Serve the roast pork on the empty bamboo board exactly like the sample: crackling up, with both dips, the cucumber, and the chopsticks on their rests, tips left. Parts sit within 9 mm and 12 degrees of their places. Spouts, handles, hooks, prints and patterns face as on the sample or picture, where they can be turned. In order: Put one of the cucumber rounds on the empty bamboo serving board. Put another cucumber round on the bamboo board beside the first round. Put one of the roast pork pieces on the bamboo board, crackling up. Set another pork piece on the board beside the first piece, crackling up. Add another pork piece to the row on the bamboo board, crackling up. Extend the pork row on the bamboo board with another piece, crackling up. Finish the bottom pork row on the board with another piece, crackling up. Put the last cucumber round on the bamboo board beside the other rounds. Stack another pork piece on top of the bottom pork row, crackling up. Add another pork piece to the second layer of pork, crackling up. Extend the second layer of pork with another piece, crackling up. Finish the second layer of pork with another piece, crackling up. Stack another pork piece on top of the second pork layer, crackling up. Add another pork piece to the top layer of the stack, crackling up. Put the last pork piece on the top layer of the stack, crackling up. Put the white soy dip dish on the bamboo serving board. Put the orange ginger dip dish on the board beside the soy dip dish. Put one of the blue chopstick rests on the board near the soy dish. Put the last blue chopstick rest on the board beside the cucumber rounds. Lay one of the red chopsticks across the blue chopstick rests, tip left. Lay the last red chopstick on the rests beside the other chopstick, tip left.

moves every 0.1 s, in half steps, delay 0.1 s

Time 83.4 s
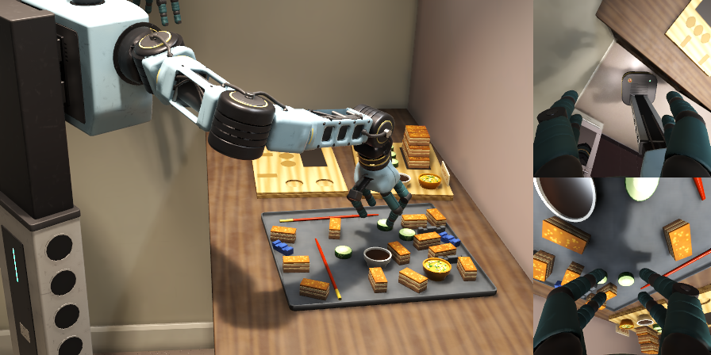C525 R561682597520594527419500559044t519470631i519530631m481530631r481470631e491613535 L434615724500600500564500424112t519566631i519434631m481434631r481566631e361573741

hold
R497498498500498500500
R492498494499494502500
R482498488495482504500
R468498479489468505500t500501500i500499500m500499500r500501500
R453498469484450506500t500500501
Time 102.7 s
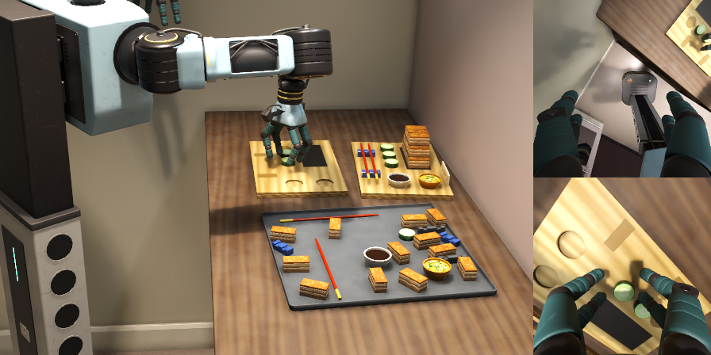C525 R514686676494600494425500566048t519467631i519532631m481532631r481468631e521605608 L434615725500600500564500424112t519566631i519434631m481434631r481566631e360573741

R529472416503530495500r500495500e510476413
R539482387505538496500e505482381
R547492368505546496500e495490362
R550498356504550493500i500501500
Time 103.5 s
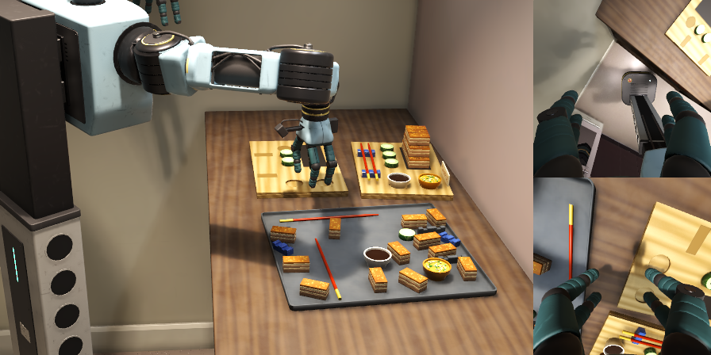C525 R530681636501600501466499594060t519462631i519538631m481538631r481462631e517602566 L434615724500600500565500424112t519566631i519434631m481434631r481566631e360573741

R552504354498550492500
R548508359498548492500
R543512377498542492500
R533514400497536493500
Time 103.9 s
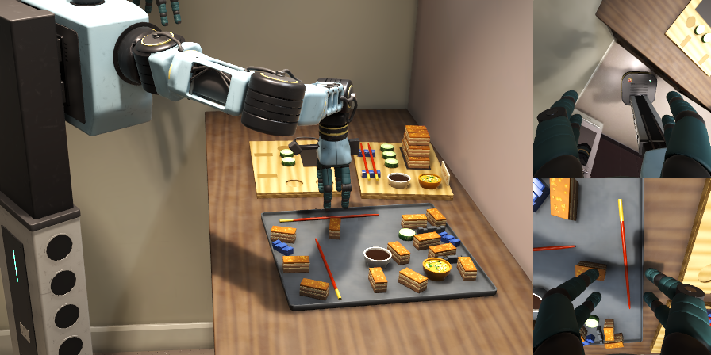C525 R539682611506600501496499600060t519462631i519538631m481538631r481462631e504607545 L434615724500600500565500424112t519566631i519434631m481434631r481566631e361573741

R523510433496524495500
R513508463498514496500
R506504484
R500500493498502499500
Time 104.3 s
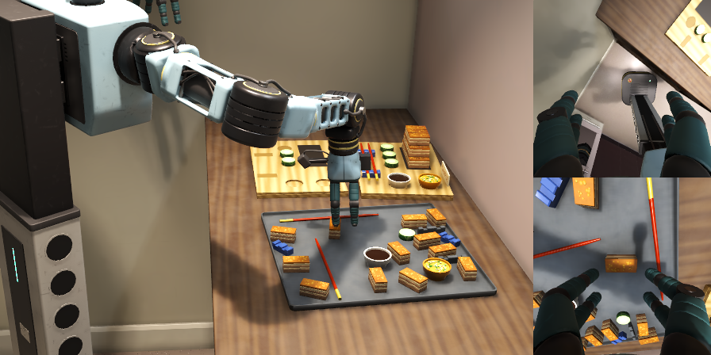C525 R543684599508600500510499599060t519462631i519538631m481538631r481462631e496609539 L434615724500600500565500424112t519566631i519434631m481434631r481566631e361573741

hold
hold
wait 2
R499500502
R499506502
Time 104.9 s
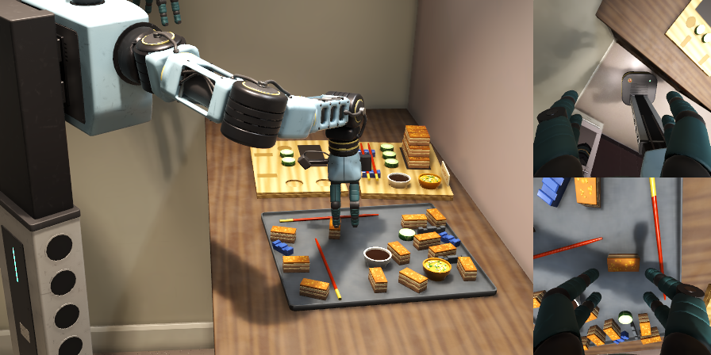C525 R543684599509600499511500599060t519462631i519538631m481538631r481462631e496609539 L434615724500600500564500424112t519566631i519434631m481434631r481566631e361573741

R496514502
R496524502
R496530502
R496528502t500510500i500495500m500495500r500505500
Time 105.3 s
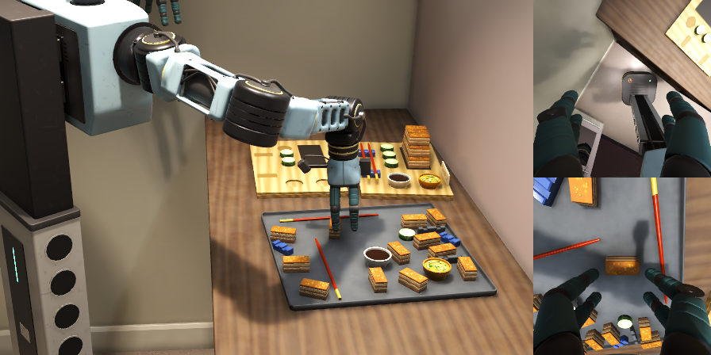C525 R543687599509600499511500599060t519462631i519538631m481538631r481462631e497609539 L434615724500600500564500424112t519566631i519434631m481434631r481566631e361573741

R497520501
Rt500505500i500495500r500505500
R498504499t500503500i500495500m500495501r500505500
Ri500499500m500495501r500505500
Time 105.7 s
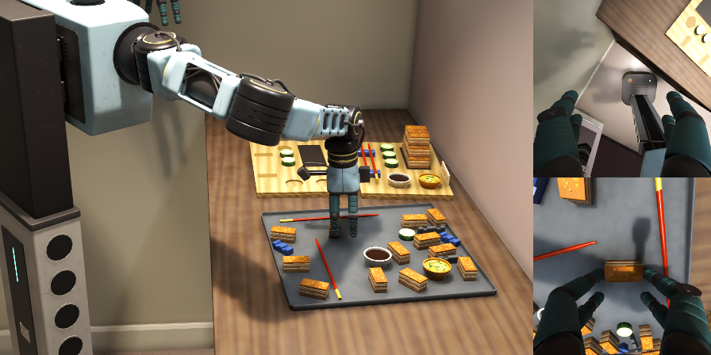C525 R543691599509600499511500599048t519470631i519534631m481534631r481466631e498609540 L434615724500600500565500424112t519566631i519434631m481434631r481566631e361573741

Rt500501500m500495500r500505500
Rt500503499i500496499m500497499
Rt500506498i500490498m500493498r500507498
hold
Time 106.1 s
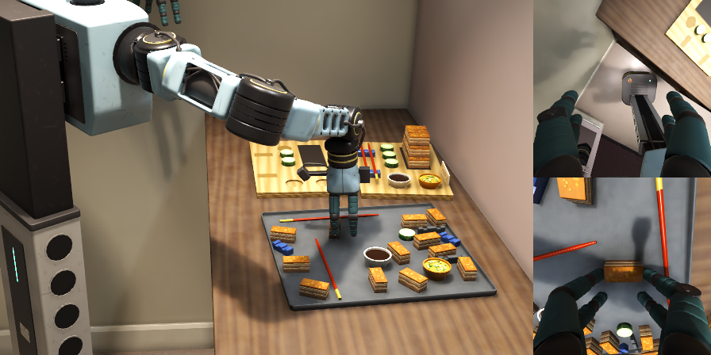C525 R543691599509600499511500599046t519471631i519533631m481529631r481471631e498609540 L434615724500600500565500424112t519566631i519434631m481434631r481566631e361573741

R497498501t500507499i500489499m500494499r500506499
R496498502
hold
Rt500505499i500492499m500501500r500499500
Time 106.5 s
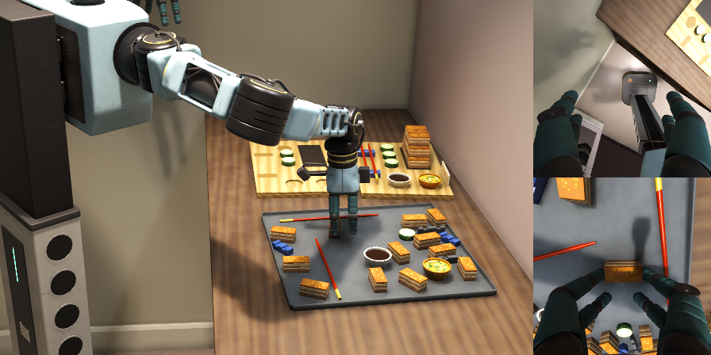C525 R543691600509600499511500599043t519472631i519532631m481523630r481477630e498609540 L434615724500600500565500424112t519566631i519434631m481434631r481566631e361573741

Rt500504500i500494499m500503501r500497501
Rt500503500i500495499m500504501r500496501
Ri500496500m500504501r500496501
Rt500502500i500497500m500504501r500496501
R498496499r500497500
R498490499
R499476502500502500500i500496499
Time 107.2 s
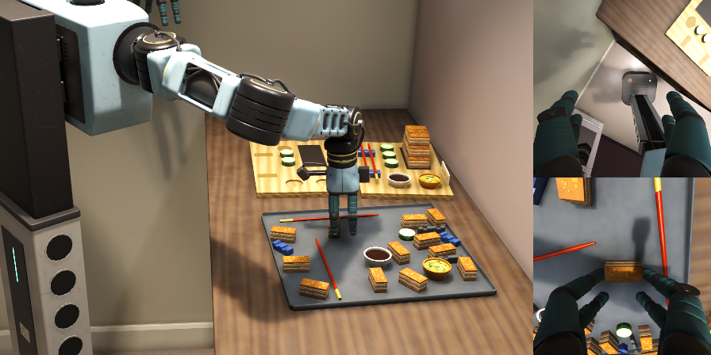C525 R543691600509600499511500599045t519471632i519533631m481528631r481472631e498609540 L434615724500600500565500424112t519566631i519434631m481434631r481566631e361573741

R497460508500504500500t500504499i500494499m500499500r500501500
R494444523500512500500i500493499m500497499r500503500
R492436545500524500500t500505499i500492499
R488442576500540500500i500493499
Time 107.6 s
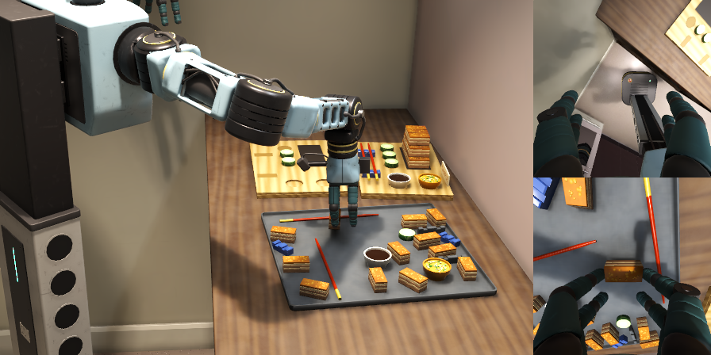C525 R543685601509600499513500599045t519472631i519533631m481528631r481472631e498609540 L434615724500600500565500424112t519566631i519434631m481434631r481566631e361573741

R485456605500554500500t500504499
R482472628500566500500t500503499i500495499m500501500r500499500e582468598 Le500500500
R482484639500572500500m500502501r500498500e583460620
R481492644500576500500t500502500i500496500m500503501e574464631
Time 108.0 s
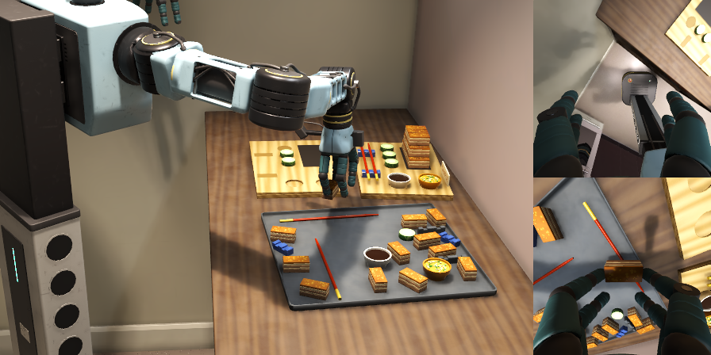C525 R541676618508600496542500591044t519472631i519532631m481526630r481474631e508606551 L434615724500600500565500424112t519566631i519434631m481434631r481566631e361573741

R480496645501576498500t500503500i500495499m500501500r500499500e562476642
R477500646503576499500t500504499i500492499m500498499r500502499e546486644
R477500646503576499500t500505499i500491499m500496499r500504499e531488648
R478502644503576499500r500503499
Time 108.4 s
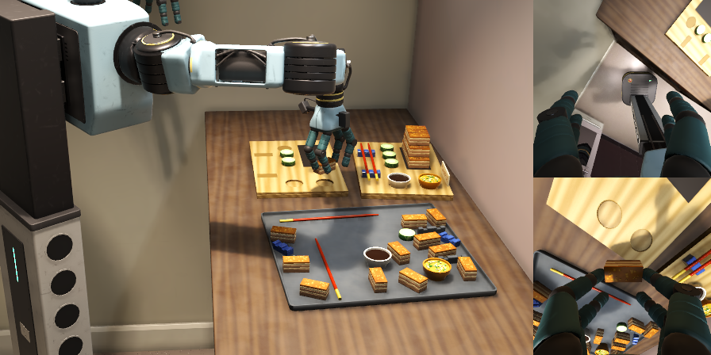C525 R538675644505600492579501562045t519472631i519532631m481527631r481473631e520600576 L434615725500600500564500424112t519566631i519434631m481434631r481566631e361573741

R480504635503572499500i500492499m500498500
R483510616503560499500i500493499m500501500r500499500
R487512592503548499500t500503499i500494499
R490510558503532499500t500503500i500495500m500503501r500497501
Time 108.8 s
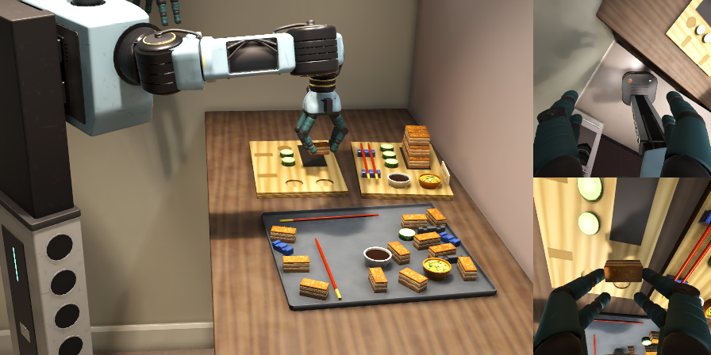C525 R534676668501600490598501522044t519472631i519532631m481524630r481476630e522601600 L434615725500600500564500424112t519566631i519434631m481434631r481566631e361573741

R494506530504518498500i500496500
R498502511i500494499m500501500r500499500
R502502501501502498500t500504499m500499500r500501500
Ri500494499m500500499r500501500
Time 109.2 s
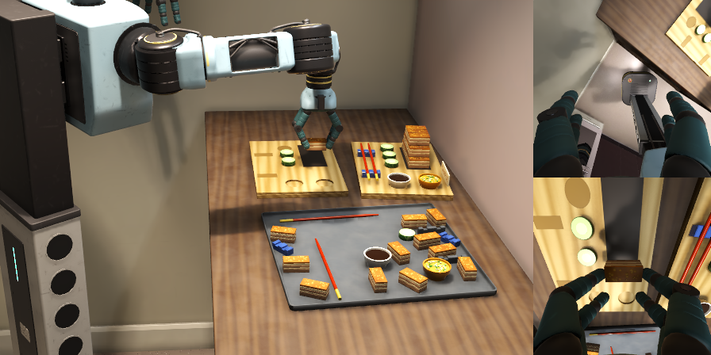C525 R533678676500600491600500507045t519472631i519533632m481527631r481473631e521602608 L434615725500600500564500424112t519566631i519434631m481434631r481566631e360573741

Rt500503499i500495499m500501500r500499500
hold
Ri500494499r500499500
Rt500505500i500492499m500498500r500502500
R498498496t500506499i500490498m500496499r500504499
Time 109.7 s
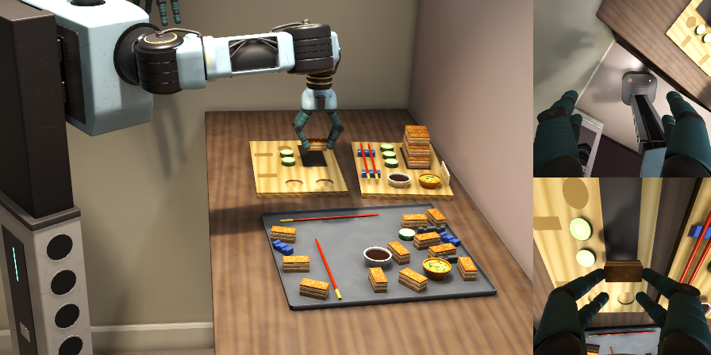C525 R533678677501600491600500507045t519472631i519532631m481527631r481473630e521602608 L434615725500600500565500424112t519566631i519434631m481434631r481566631e360573741

R499498494m500495499r500505499
Rt500505499i500491499m500498500r500502500
R499498497t500504499i500494499m500501500r500499500
Rt500503500i500495500m500503501r500496501
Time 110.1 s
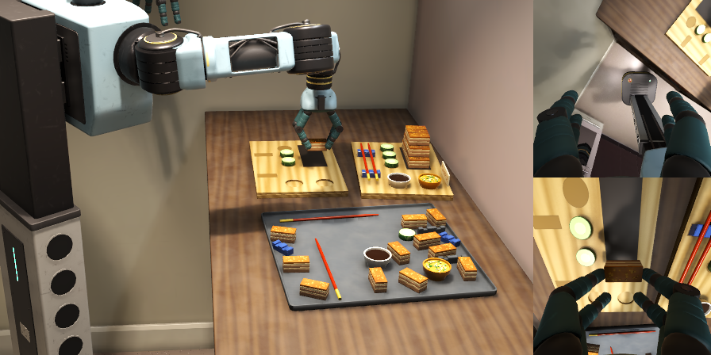C525 R533678676501600491600500507044t519472631i519532631m481524630r481477630e521602608 L434615725500600500564500424112t519566631i519434631m481434631r481566631e360573741

Rt500502500i500496500m500504501
Rm500504501r500496501
R499504497i500497499m500504500
R498514496t500502499r500497500
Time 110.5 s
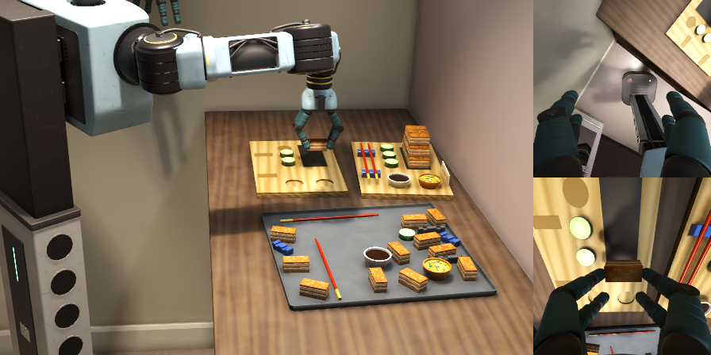C525 R533678676501600491600500507045t519472632i519533632m481527631r481473631e521602608 L434615725500600500564500424112t519566631i519434631m481434631r481566631e360573741

R497526498i500496499m500501500r500499500
R497536498t500504499i500493499m500497500r500502500
R498538499t500506499i500490499m500494499r500506499
R498534499i500489498m500494499r500506499
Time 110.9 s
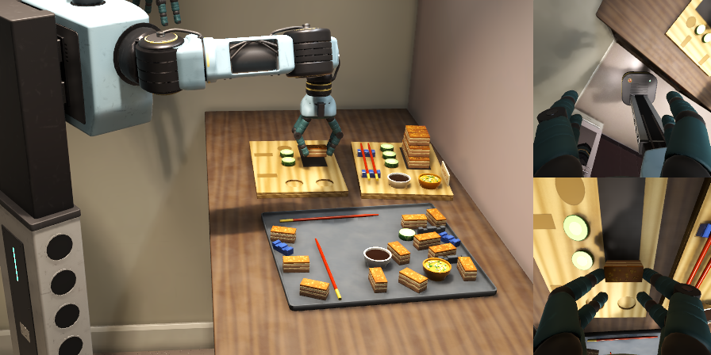C525 R533683676501600491600500507045t519472631i519533631m481528631r481472631e521604608 L434615725500600500564500424112t519566631i519434631m481434631r481566631e360573741

R498526499t500507499i500489498m500495499r500505499
R499516497t500506499i500491499m500498500r500502500
R499508497t500503500i500496500m500501500r500499500
Rt500499500i500501500
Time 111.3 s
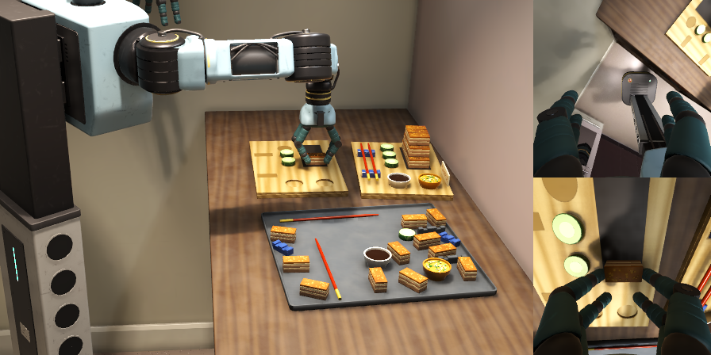C525 R533688676501600491600500507043t519472631i519532631m481523630r481477630e521607609 L434615725500600500564500424112t519566631i519434631m481434631r481566631e360573741

Rt500497500i500502500m500504500r500496500
Rt500495500i500504500m500506500r500494500
Rt500491500i500509500m500512501r500488501
Ri500507500r500489501
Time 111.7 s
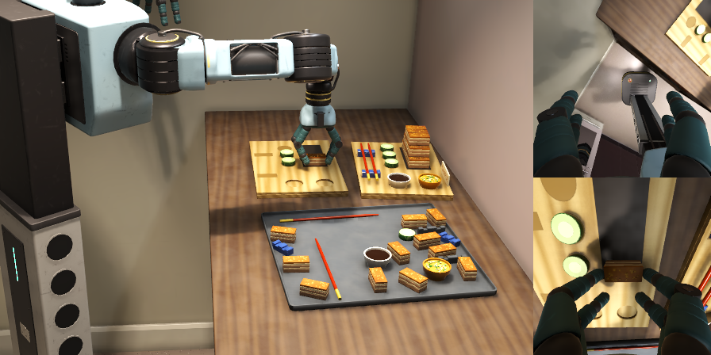C525 R533688676501600491600500507050t519468631i519535631m481527630r481473630e521607609 L434615725500600500565500424112t519566631i519434631m481434631r481566631e360573741

Rt500495500i500502500m500508501
Rr500495500
hold
Ri500498500m500502500
hold
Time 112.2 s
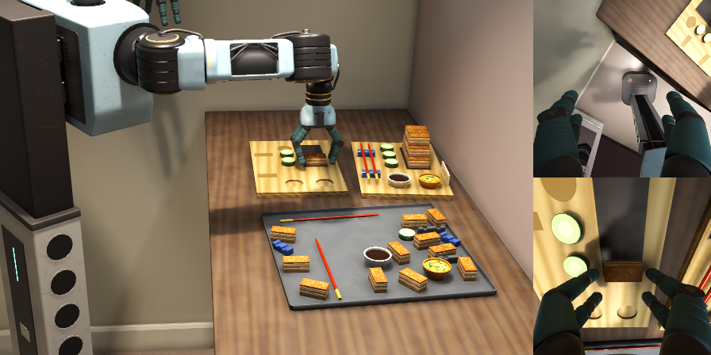C525 R533688676501600491600500507060t519462631i519538631m481537631r481463631e521607609 L434615725500600500565500424112t519566631i519434631m481434631r481566631e360573741

Rm500501500
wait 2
R498496499
R499490497
R499476494e502486497
R499462490500498500500t500501500i500499500m500499500r500501500e502476487
R503450471500490500500t500504500i500493500m500493500r500507500e506468470
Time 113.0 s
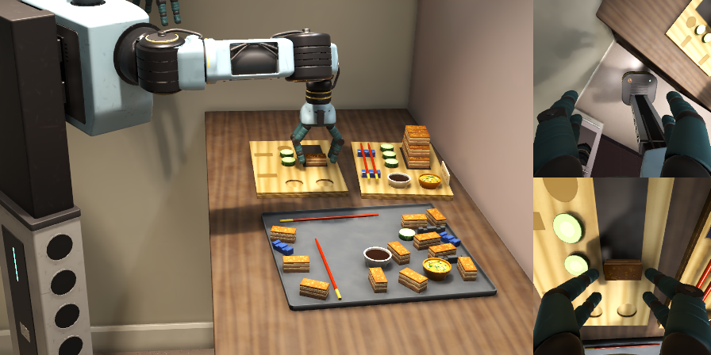C525 R533686676501600491600500507059t519462631i519538631m481537631r481462631e521606609 L434615725500600500564500424112t519566631i519434631m481434631r481566631e360573741

R509446446500480500500t500501500i500499500m500499500r500501500
R517454410500468500500t500504499i500494499m500494499r500506499
R522468380499458502500t500499500i500502500m500502500r500498500
R527484359499450502500
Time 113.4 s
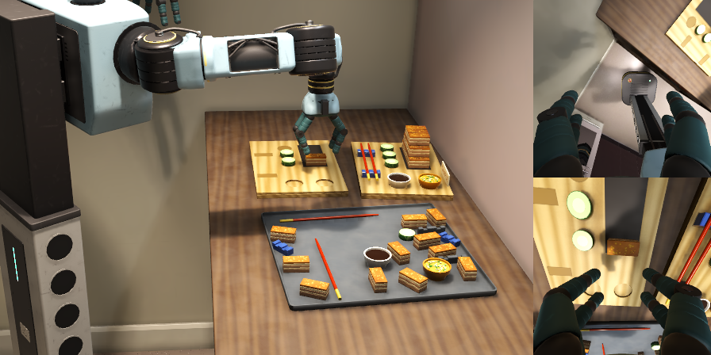C525 R535677668502600492598499518054t519465631i519534631m481534631r481466631e522601599 L434615725500600500564500424112t519566631i519434631m481434631r481566631e360573741

R529492349499446502500
R529498344499442502500
R529500344497442501500
R529502344497442501500
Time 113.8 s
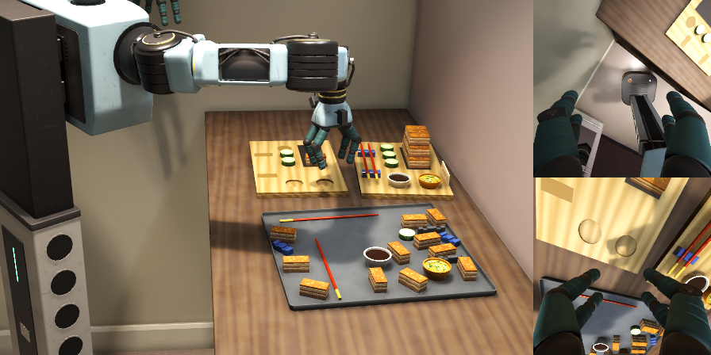C525 R540675642504600494588499548056t519464631i519536631m481536631r481464631e520601574 L434615724500600500565500424112t519566631i519434631m481434631r481566631e360573741

R529500344498442499500
R528500343498442499500
R529500341498442499500
R529500341497442501500
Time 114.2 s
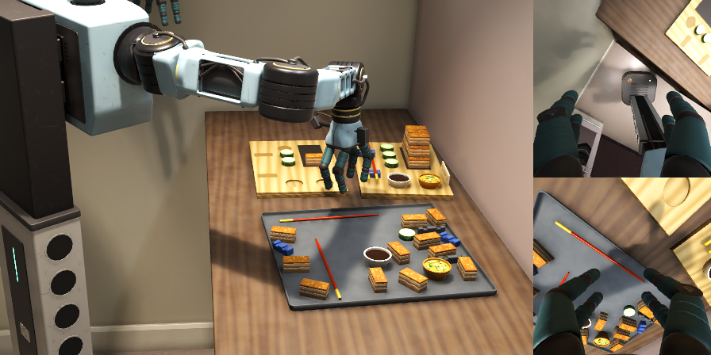C525 R546675615507600496565499576056t519464631i519536631m481536631r481464631e508606550 L434615724500600500565500424112t519566631i519434631m481434631r481566631e361573741

R530502342497442501500e412530427
R529506344497444501500e418536443
R528512343498444499500e425532455
R528522346498444499500e438518466
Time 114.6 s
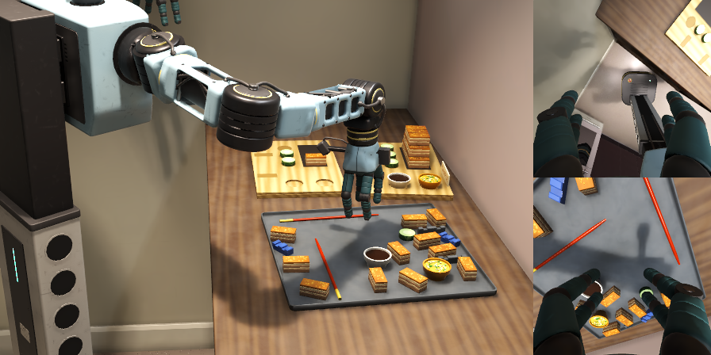C525 R551676587508600498534499594056t519464631i519536631m481536631r481464631e492611536 L434615724500600500565500424112t519566631i519434631m481434631r481566631e361573741

R526532349497444498500e453510476
R523536369497452498500e467508485
R519534392497462498500e483510493
R512526428498474499500e492504497
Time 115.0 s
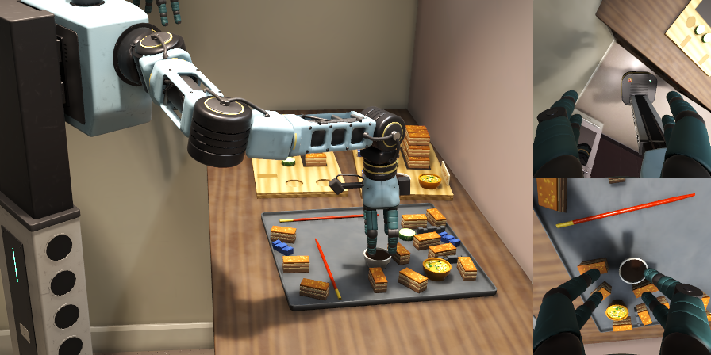C525 R556681561508600501501499600056t519464631i519536631m481536631r481464631e482614531 L434615724500600500565500424112t519566631i519434631m481434631r481566631e361573741

R506516458
R502506479498494499500
hold
hold
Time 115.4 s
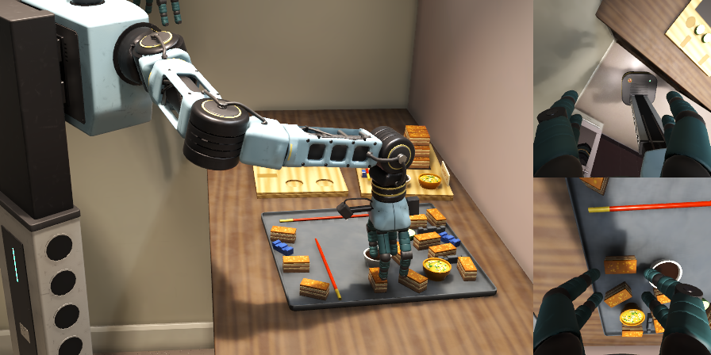C525 R558684552508600502490499599056t519464631i519536631m481536631r481464631e481615530 L434615724500600500565500424112t519566631i519434631m481434631r481566631e361573741

hold
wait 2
R496498502
hold
R496498502
